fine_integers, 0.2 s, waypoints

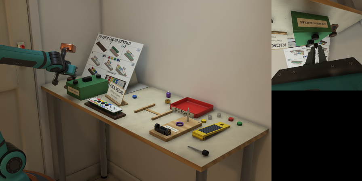R 524 49 132, 77 31 -55, -37 93 0, 12. Base. Camera -677 -1452 737, 71 62 -35, 66 -75 -1
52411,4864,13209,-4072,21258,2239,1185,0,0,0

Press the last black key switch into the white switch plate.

51700,-3906,12399,-545,21525,384,0,21,-1,0
